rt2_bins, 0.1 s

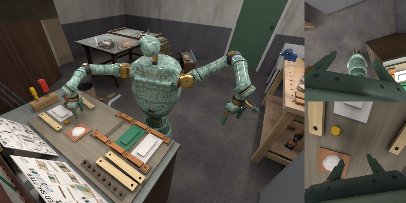R 447 -445 95, 1 0 -100, -97 -23 -1, 68. L 282 537 218, 0 0 -100, 70 -71 0, 110. Base. Camera 1039 313 827, -75 -26 -61, -34 94 1

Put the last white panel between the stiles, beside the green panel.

0 127 106 128 127 128 113 97 128 128 128 128 128 128 0 128 128 128
